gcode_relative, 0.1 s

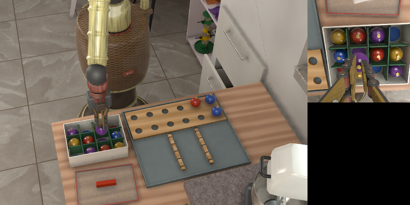R 557 -277 141, 0 0 -100, -19 -98 0, 9. Base. Camera 1717 -641 1557, -61 31 -73, 43 90 3

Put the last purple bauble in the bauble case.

G91 G1 X-0.2 Y0.3 Z-2.4 A0.0 B0.0 C0.0 S7.0
